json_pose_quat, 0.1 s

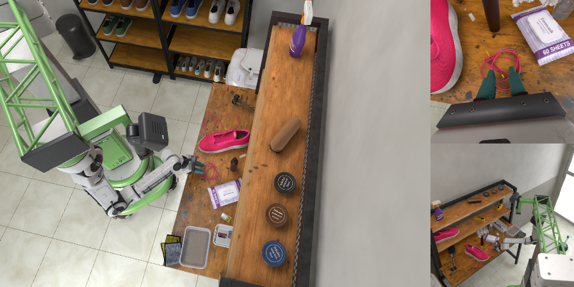R 398 406 52, 40 58 -71, 87 -47 10, 30. Camera 869 216 1517, -35 21 -91, 54 84 -1
{"arm": {"position": [0.398, 0.406, 0.052], "rotation": [0.155, -0.785, -0.489, -0.348], "gripper": 0.030}}

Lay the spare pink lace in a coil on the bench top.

{"arm": {"position": [0.385, 0.383, 0.084], "rotation": [0.154, -0.783, -0.489, -0.352], "gripper": 0.070}}
